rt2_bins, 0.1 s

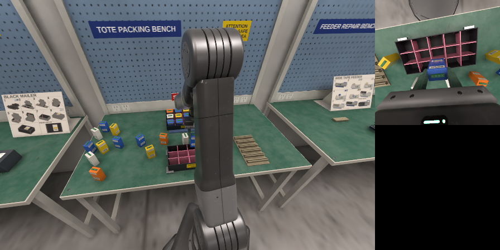R 456 212 178, 0 1 -100, -43 90 1, 45. Base. Camera -90 33 727, 72 29 -63, 38 -93 0

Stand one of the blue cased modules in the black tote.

0 142 113 128 128 128 131 177 128 128 128
